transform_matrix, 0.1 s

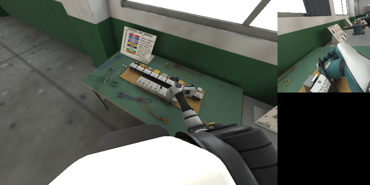R 405 -545 140, 51 -71 -49, -62 -70 36, 1, tips 15 36 125, 16 60 125, 6 45 62, -10 43 56, -22 42 51. Base. Head -12 57. Camera 59 -20 762, 52 -11 -84, -21 -98 0
matrix: 0.594 -0.618 0.515 0.405 -0.115 -0.699 -0.706 -0.545 0.796 0.360 -0.486 0.140; gripper: 0.001; thumb: 0.015 0.036 0.125; index: 0.016 0.060 0.125; middle: 0.006 0.045 0.062; ring: -0.010 0.043 0.056; little: -0.022 0.042 0.051
base: 0.000 0.000 0.000
head: -0.215 1.002

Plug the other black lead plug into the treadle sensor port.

matrix: 0.563 -0.687 0.460 0.409 -0.280 -0.682 -0.676 -0.542 0.778 0.252 -0.576 0.138; gripper: 0.000; thumb: 0.017 0.050 0.120; index: 0.017 0.047 0.121; ring: -0.010 0.044 0.055
